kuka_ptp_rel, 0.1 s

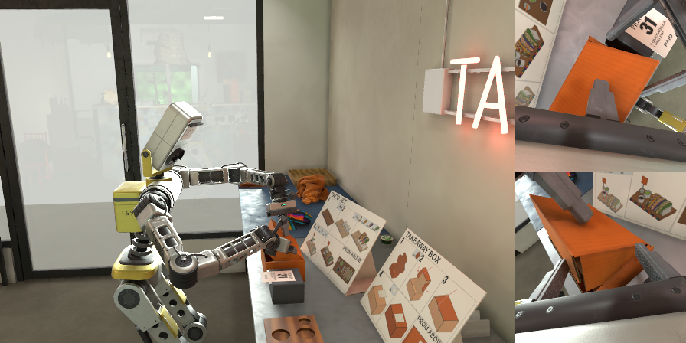R joints 47 56 -47 101 -76 50 -34, 507 -153 137, 35 78 -52, 87 -47 -12, 100. L joints 92 6 -85 67 -86 71 -9, 531 -89 169, 14 -39 -91, -94 -34 0, 0. Torso joints 387. Base. Camera 366 -1575 757, 4 97 -22, 100 -4 -2

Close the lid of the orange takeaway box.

R: PTP_REL {A1 -1.13, A2 0.28, A3 0.42, A4 0.47, A5 0.04, A6 -1.33, A7 -1.51}
R: GRIP(99.5)
L: PTP_REL {A1 -0.09, A2 0.21, A3 -0.10, A4 0.58, A5 -0.15, A6 -0.15, A7 0.38}
